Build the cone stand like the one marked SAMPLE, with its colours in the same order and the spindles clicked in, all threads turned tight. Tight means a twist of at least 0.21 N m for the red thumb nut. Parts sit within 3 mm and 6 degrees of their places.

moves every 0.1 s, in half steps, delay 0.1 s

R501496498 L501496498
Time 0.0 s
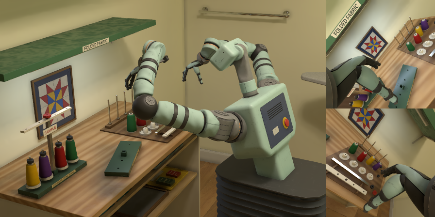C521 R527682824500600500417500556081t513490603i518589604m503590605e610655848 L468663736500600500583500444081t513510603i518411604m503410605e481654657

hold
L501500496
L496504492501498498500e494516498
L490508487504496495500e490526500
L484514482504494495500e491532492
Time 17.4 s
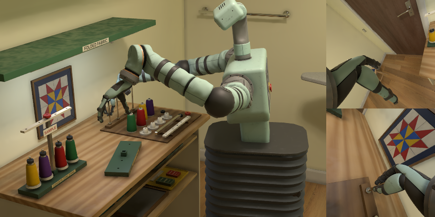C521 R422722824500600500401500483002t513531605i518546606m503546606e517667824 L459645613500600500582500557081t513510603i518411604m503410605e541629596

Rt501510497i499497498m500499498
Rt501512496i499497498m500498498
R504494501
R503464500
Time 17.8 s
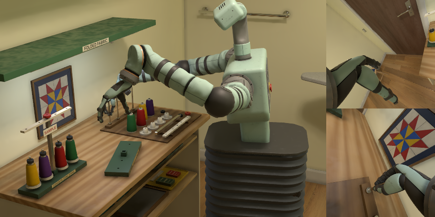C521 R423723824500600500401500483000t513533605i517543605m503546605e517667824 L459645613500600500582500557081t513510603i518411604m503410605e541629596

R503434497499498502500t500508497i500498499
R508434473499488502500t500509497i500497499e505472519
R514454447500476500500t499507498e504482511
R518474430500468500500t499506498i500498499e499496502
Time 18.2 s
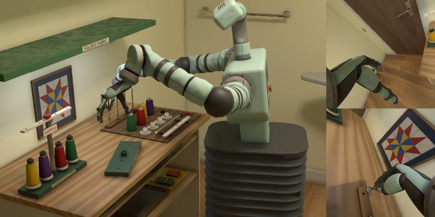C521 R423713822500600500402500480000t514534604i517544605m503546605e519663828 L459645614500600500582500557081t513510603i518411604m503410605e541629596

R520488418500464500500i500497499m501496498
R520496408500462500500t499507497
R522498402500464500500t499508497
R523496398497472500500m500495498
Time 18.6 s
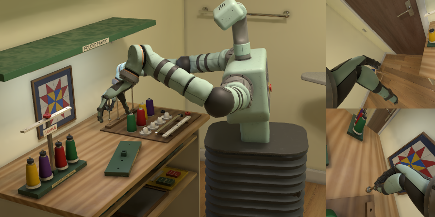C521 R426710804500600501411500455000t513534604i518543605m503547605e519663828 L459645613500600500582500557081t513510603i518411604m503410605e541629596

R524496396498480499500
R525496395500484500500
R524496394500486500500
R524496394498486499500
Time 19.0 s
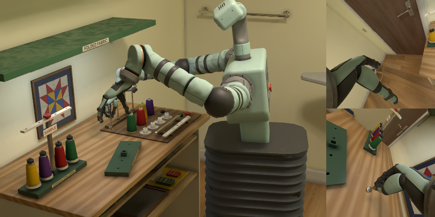C521 R431710781500600501420500440000t513534604i518542605m503546605e517665824 L459645613500600500582500557081t513510603i518411604m503410605e541629596

R525496395498486499500e479498462
R524496396499486502500
R524496396499486502500
R525498395498486499500
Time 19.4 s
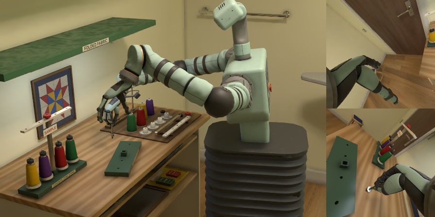C521 R436710757500600501427500432000t513534604i518543605m503546605e512665816 L459645613500600500582500557081t513510603i518411604m503410605e541629596

R523500395500486500500
R523504395500486500500
R524506396500488500500
R524508396499490502500
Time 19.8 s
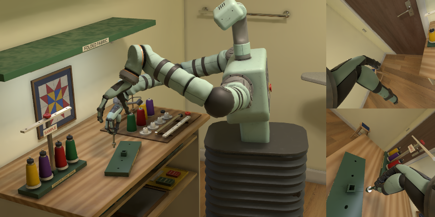C521 R441711734500600501434501425000t513534604i518543605m503546605e507666803 L459645613500600500582500557081t513510603i518411604m503410605e541629596

R523510398499490502500t498507497i499497498m501495497
R523510408499490502500
R520510421499492502500
R514506444
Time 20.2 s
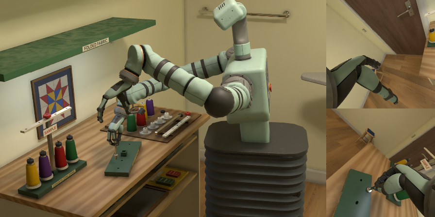C521 R445714711500600501440501420000t513534604i517542604m503547605e505667787 L459645613500600500582500557081t513510603i518411604m503410605e541628596

R509502469500498500500
R507498488
hold
hold
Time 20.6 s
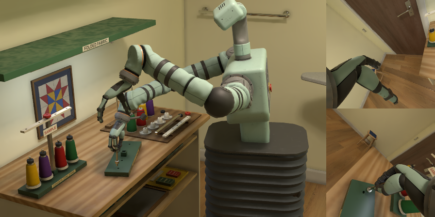C521 R447716703500600501442501418000t512534604i517542604m503547605e505668779 L459645613500600500582500557081t513510603i518411604m503410605e541628596

hold
hold
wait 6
R505506504505500497500
R507514503511500496500
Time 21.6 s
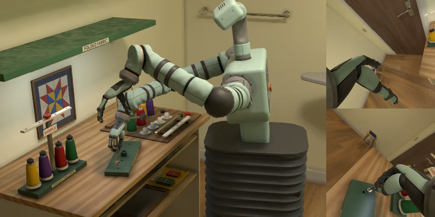C521 R447716703500600501442501418000t512534604i517542604m503547605e505668779 L459645613500600500582500557081t513510603i518411604m503410605e541628596

R504512501
R500506500503500500500
R498502499
R497502500
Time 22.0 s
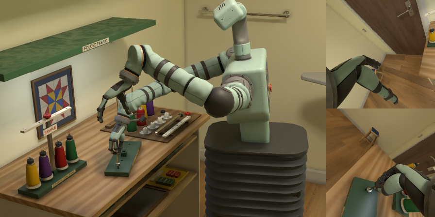C521 R447719703502600506442506419000t512534604i517542604m503547605e506668776 L459645613500600500582500557081t513510603i518411604m503410605e541628596

R502502501
R503504503
R502504504
hold
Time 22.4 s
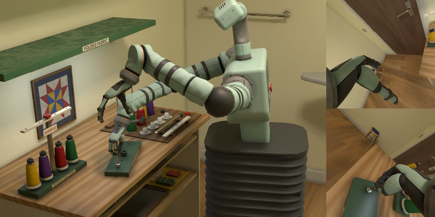C521 R447720703502600506442506418000t512533604i517541603m503546605e506668775 L459645613500600500582500557081t513510603i518411604m503410605e541628596

hold
hold
R503510503
R503524503
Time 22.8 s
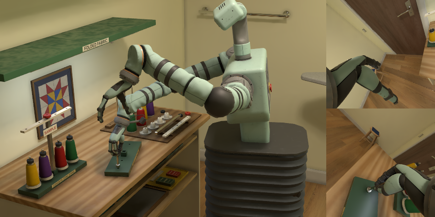C521 R447721703502600506442506418000t512533604i517542603m503546605e506668775 L459645613500600500582500557081t513510603i518411604m503410605e541628596

R503526503
R503528503t500509497i500499500
R504528501t502510497i500499500m500497499
hold
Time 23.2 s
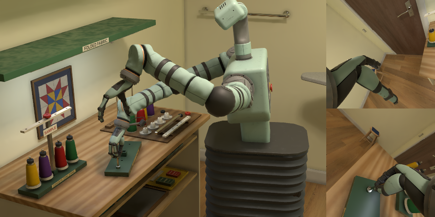C521 R447723703503600505442506419000t512533604i517541603m503546604e507670774 L459644614500600500582500557081t513510603i518411604m503410605e541628596

hold
hold
hold
R505510504t500505499m500499500
R506496502t500499500m500499500
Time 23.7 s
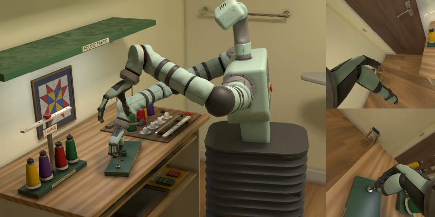C521 R447723703504600505442507419000t513533604i517541603m503545604e507670773 L459645614500600500582500557081t513510603i518411604m503410605e541628596

R504492501i500501500m500501500
R504490501t500498500i500502500
Rt500498500i500503500m500502499
Rt500497500i500503500m500503500
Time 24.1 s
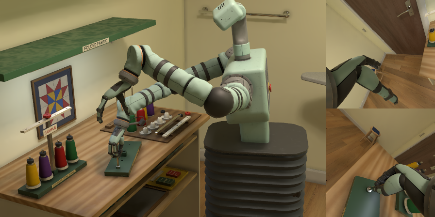C521 R447722703503600506442507419001t512531605i517542604m503547605e506669775 L458645613500600500582500557081t513510603i518411604m503410605e541628596

Rt500495500i500508501m500506500
Ri500508501m501506500
Ri500506501m500503500
R502480501i500503501
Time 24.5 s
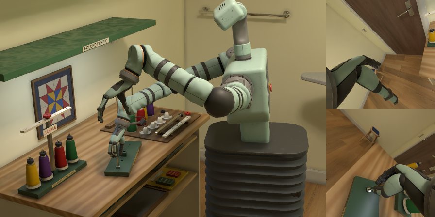C521 R447722703502600506442506418012t512527605i517549604m503553605e506669775 L459645613500600500582500557081t513510603i518411604m503410605e541628596

R503452500e490472502
R503428497e486458504
R503414497
R501410498
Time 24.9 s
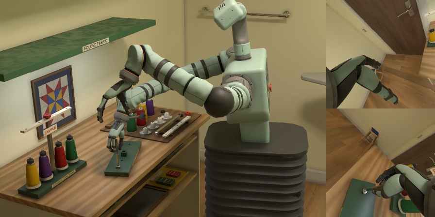C521 R447713702502600506442506419015t512526605i517553605m503553605e505664776 L459645613500600500582500557081t513510603i518411604m503410605e541628596

R501412496
R501428498
R502448501
R503468503
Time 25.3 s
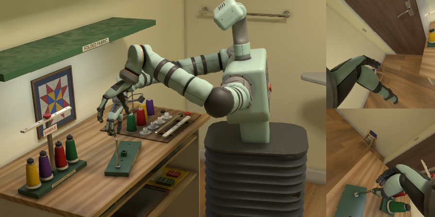C521 R447696701502600506442506418015t512526605i517553605m503553605e503655777 L459645613500600500582500557081t513510603i518411604m503410605e541629596

hold
hold
R503498500
hold
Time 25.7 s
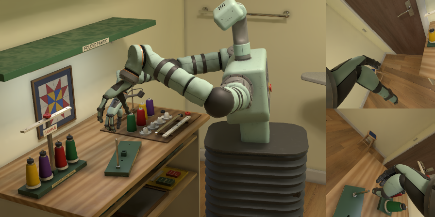C521 R447692701502600506442506419015t512526605i517553605m503553605e502653777 L459645613500600500582500557081t513510603i518411604m503410605e541629596

hold
Re502514491
Re506528487
Re508532483
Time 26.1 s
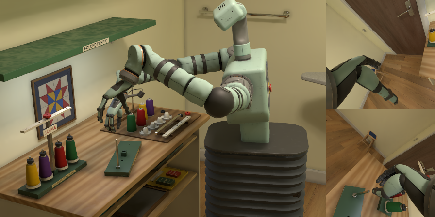C521 R447692701502600506442506418015t512526605i517553605m503553605e502654776 L459645613500600500582500557081t513510603i518411604m503410605e541629596

hold
hold
hold
R509496533496508499500t500496500i500505500m501504501
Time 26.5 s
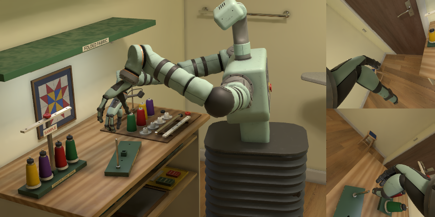C521 R447692701502600506442506418015t512526605i517553605m503553605e503658775 L459645613500600500582500557081t513510603i518411604m503410605e541628596

R516496569491518498500t500492500i500508500m501507501
R522496594487524497500
R524498607485528496500m500504500
R527498614485530493500e529536608
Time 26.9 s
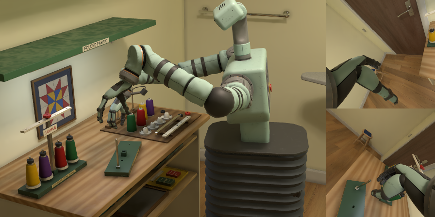C521 R449692713503600500434502425027t512519605i517559605m504559606e504662790 L459645613500600500582500557081t513510603i518411604m503410605e541628596

R527498614485530493500
R525500612487530494500
R525502612487532494500
R527508614484532495500
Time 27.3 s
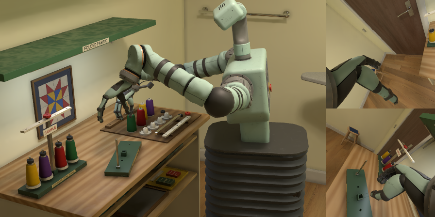C521 R454692737505599488418497442030t512518605i517560605m504561605e512669814 L459645613500600500582500557081t513510603i518411604m503410605e541629596

R528516612484532495500
R526524608484530495500
R524532607487530494500
R524540604487532494500e581528555
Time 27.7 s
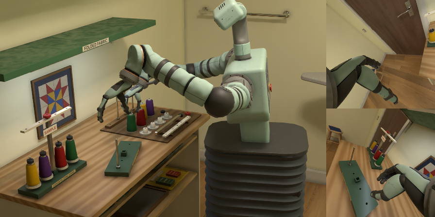C521 R459696761504597474407494464030t512518605i517560605m504561605e528674833 L459645614500600500582500557081t513510603i518411604m503410605e541629596

R524546601485532496500e586530546
R524550598485530496500e584524539
R524550598485530496500e581518534
R524550598485530496500e578514527
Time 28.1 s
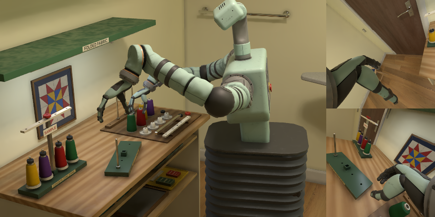C521 R464706783500593463401495488030t512518605i517560605m504561605e547680845 L459645613500600500582500557081t513510603i518411604m503410605e541629596

R525550597485530496500e573510520
R523550593487530494500e566510514
R520548580488526496500e552512509
R512544546493518499500
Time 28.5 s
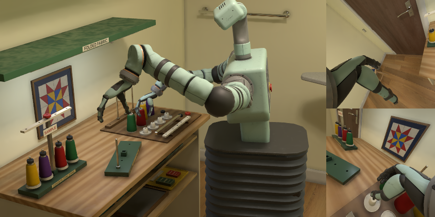C521 R468717804494588453401499511030t512518605i517561605m504561605e563682850 L459645614500600500582500557081t513510603i518411604m503410605e541628596

R504538511497508500500
R501522496
hold
R501498498
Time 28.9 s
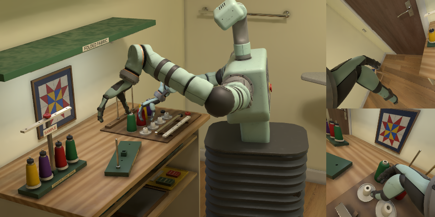C521 R470725809490586451402500519030t512518605i517561605m504561605e568686849 L459645614500600500582500557081t513510603i518411604m503410605e541629596

hold
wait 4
R501498498
hold
hold
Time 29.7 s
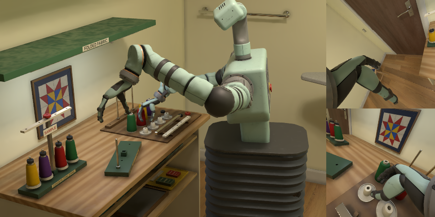C521 R469726809490587451402500519030t512518605i517561605m504561605e567686849 L459645614500600500582500557081t513510603i518411604m503410605e541629596

hold
R497522485
R494544469t501505500i500497500m500497500
R495544471t501507500i500495500m500495500
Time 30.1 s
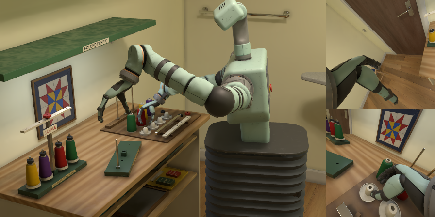C521 R469729806490587451402500519030t512518605i517560605m504561605e567687848 L459644614500600500582500557081t513510603i518411604m503410605e541629596

R498534478i500495500m500495500
R502518488t500505500i500495500m500494500
Rt500502500i500495500m500494500
Rt500503499i500498499m500499499
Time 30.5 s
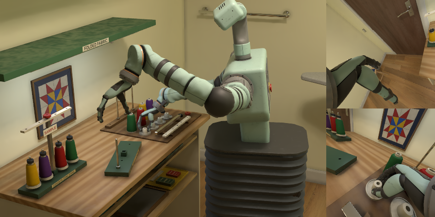C521 R468736802490587451402500519019t513523605i517555606m504555606e565693843 L459645614500600500582500557081t513510603i518411604m503410605e541629596

Rt500509498i500496499m500500499
R500498500t501513496i500495498m500499498
Ri500494498m500497499
R501492498i500492498m500495499
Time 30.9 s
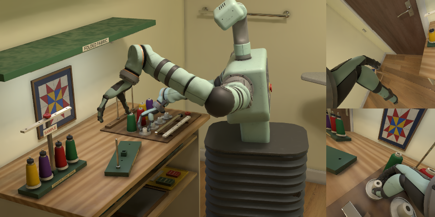C521 R468736802490587451402500519017t513525604i518555605m504555605e565693843 L459645614500600500582500557081t513510603i518411604m503410605e541629596

R500466490500498500500
R496438476500494500500
R489430450500488500500
R485434423500484500500
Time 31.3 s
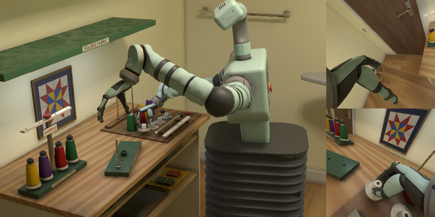C521 R467727798492587451401500516017t513525604i518555605m503554606e563691845 L459644614500600500582500557081t513510603i518411604m503410605e541629596

R480436410500482500500
R479434408500480500500
R482436411500480500500
R482436411498480499500
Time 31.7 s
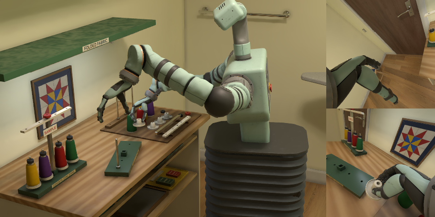C521 R463714779499587451400500502017t513525604i518555605m503554606e550688841 L459645614500600500582500557081t513510603i518411604m503410605e541629596

R480438410497480500500
R480442407499480502500
R480452404500480500500
R479460401500482500500
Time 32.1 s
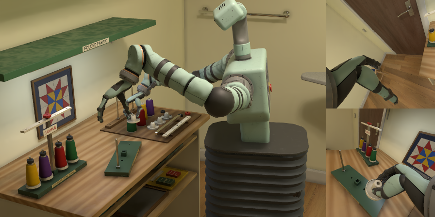C521 R458701758507587451401500487017t513525604i518555605m503554606e534683833 L459645614500600500582500557081t513510603i518411604m503410605e541629596

R479470398499488502500e438492427
R479478396499492502500e444496419
R480488394499492502500
R479494396499494502500
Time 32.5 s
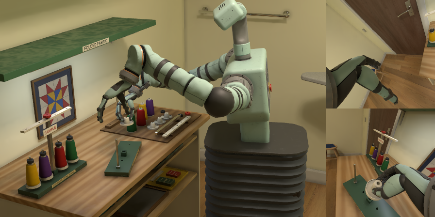C521 R453696735512587452403500477017t513525604i518555605m503554606e519680818 L459645613500600500582500557081t513510603i518411604m503410605e541629596

R479496396499494502500
R479496398499494502500
R483498412499494502500
R487498433499496502500
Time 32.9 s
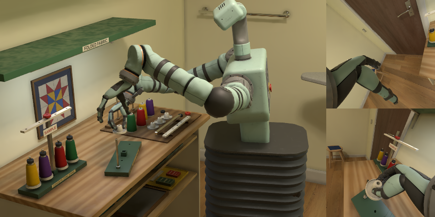C521 R448696712515587452404501472017t513525604i518555605m503554606e510677798 L459645613500600500582500557081t513510603i518411604m503410605e541629596

R493498458499498502500
R496496479
R498496493
hold
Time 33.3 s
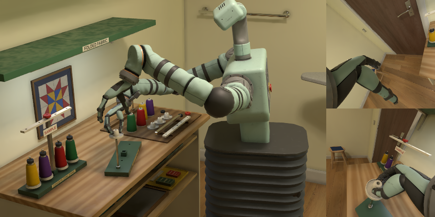C521 R446696703515587452405500470017t513525604i518555605m503554606e508675788 L459645613500600500582500557081t513510603i518411604m503410605e541628596

hold
hold
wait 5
R505496504
hold
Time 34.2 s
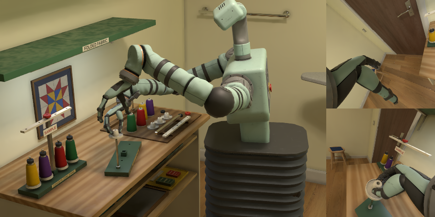C521 R446696703515587452405500470017t513525604i518555605m503554606e508675788 L459645613500600500582500557081t513510603i518411604m503410605e541628596

hold
hold
R505506504503500503500
R506514505507500503500
R505512504
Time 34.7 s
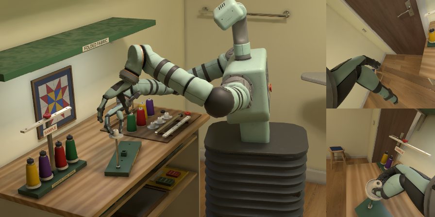C521 R446697704514587453405499470017t513525604i518555605m503554606e508675788 L459645613500600500582500557081t513510603i518411604m503410605e541628596

R502508501502500501500
R500504500
R500504500
R502504501
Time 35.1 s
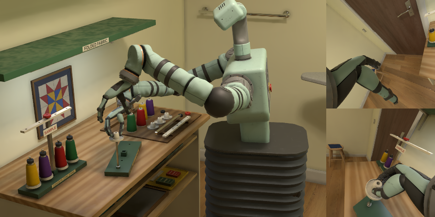C521 R446700704513588455405499470017t513525604i518555605m503554606e508676788 L459645613500600500582500557081t513510603i518411604m503410605e541628596

R503502503
R505500504i499492497
hold
hold
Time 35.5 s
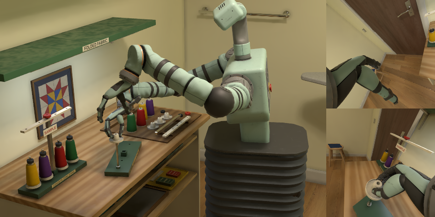C521 R446701704513588455405499470017t513525604i518554605m503554606e509677788 L459645613500600500582500557081t513510603i518411604m503410605e541628596

hold
R503524500
R502556501
R503578503
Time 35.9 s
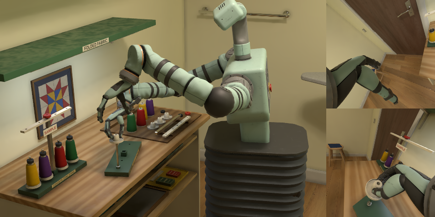C521 R446703704513589455405499470017t513525604i518554605m503554606e509678788 L459645613500600500582500557081t513510603i518411604m503410605e541628596

R503586503
R503582503
R504570501
R503548503
